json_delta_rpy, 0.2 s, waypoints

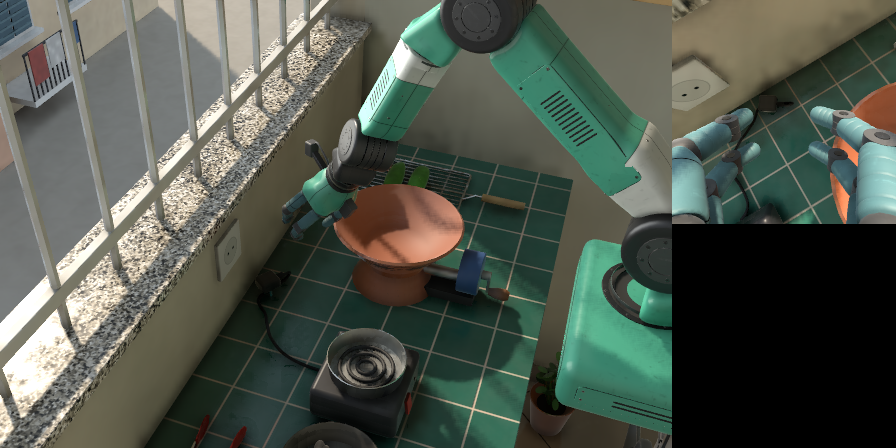R 624 -111 204, 47 -20 -86, -49 -87 -6, 51, tips 18 -35 147, 18 32 146, -18 32 146, -18 -32 146. Camera 216 909 1073, 26 -74 -62, -94 -34 2

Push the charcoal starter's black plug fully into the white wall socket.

{"arm": {"position": {"x": 25.5, "y": 11.8, "z": -52.9}, "rotation": {"roll": -2.2, "pitch": 0.4, "yaw": -3.0}, "grip": 0.46, "thumb": {"thumb_x": 0.0, "thumb_y": -2.4, "thumb_z": 0.5}, "index": {"index_x": 0.0, "index_y": 5.4, "index_z": 0.5}, "middle": {"middle_x": 0.0, "middle_y": 5.4, "middle_z": 0.5}, "ring": {"ring_x": 0.0, "ring_y": -5.4, "ring_z": 0.5}}}
